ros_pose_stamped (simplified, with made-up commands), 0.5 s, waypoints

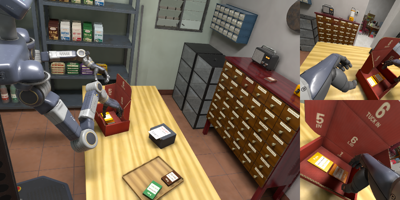R 490 -50 922, 0 0 -100, 100 0 0, 66, tips 15 6 125, 21 87 125, 4 87 126, -12 87 122, -27 89 109. L 536 236 999, -10 -76 -64, -99 13 0, 45, tips 15 -17 124, 21 -76 125, 4 -77 125, -13 -77 122, -27 -79 109. Base. Camera 23 -1070 1727, 50 70 -51, 85 -50 15
right_pose: {position: {x: 0.4895, y: -0.0498, z: 0.9225}, orientation: {x: 0.706, y: 0.708, z: 0.000, w: 0.001}}
right_gripper: {position: 0.0661}
right_thumb: {thumb_x: 0.0148, thumb_y: 0.0061, thumb_z: 0.1247}
right_index: {index_x: 0.0212, index_y: 0.0873, index_z: 0.1254}
right_middle: {middle_x: 0.0045, middle_y: 0.0872, middle_z: 0.1256}
right_ring: {ring_x: -0.0124, ring_y: 0.0875, ring_z: 0.1216}
right_little: {little_x: -0.0271, little_y: 0.0892, little_z: 0.1092}
left_pose: {position: {x: 0.5361, y: 0.2355, z: 0.9985}, orientation: {x: 0.597, y: -0.682, z: 0.279, w: 0.318}}
left_gripper: {position: 0.0446}
left_thumb: {thumb_x: 0.0147, thumb_y: -0.0172, thumb_z: 0.1241}
left_index: {index_x: 0.0208, index_y: -0.0765, index_z: 0.1252}
left_middle: {middle_x: 0.0041, middle_y: -0.0771, middle_z: 0.1251}
left_ring: {ring_x: -0.0126, ring_y: -0.0770, ring_z: 0.1216}
left_little: {little_x: -0.0273, little_y: -0.0791, little_z: 0.1092}
base: {forward: 0.0000, left: 0.0000, turn_left: 0.000}

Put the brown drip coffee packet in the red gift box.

right_pose: {position: {x: 0.4536, y: -0.1505, z: 0.9491}, orientation: {x: 0.706, y: 0.708, z: -0.002, w: 0.000}}
right_gripper: {position: 0.0664}
right_thumb: {thumb_x: 0.0150, thumb_y: 0.0055, thumb_z: 0.1247}
right_index: {index_x: 0.0211, index_y: 0.0874, index_z: 0.1254}
right_middle: {middle_x: 0.0045, middle_y: 0.0874, middle_z: 0.1257}
right_ring: {ring_x: -0.0124, ring_y: 0.0877, ring_z: 0.1216}
right_little: {little_x: -0.0271, little_y: 0.0894, little_z: 0.1090}
left_pose: {position: {x: 0.5356, y: 0.2352, z: 0.9990}, orientation: {x: 0.597, y: -0.682, z: 0.278, w: 0.318}}
left_gripper: {position: 0.0449}
left_thumb: {thumb_x: 0.0148, thumb_y: -0.0172, thumb_z: 0.1241}
left_index: {index_x: 0.0207, index_y: -0.0763, index_z: 0.1252}
left_little: {little_x: -0.0274, little_y: -0.0792, little_z: 0.1092}
base: {forward: 0.0000, left: 0.0003, turn_left: 0.000}
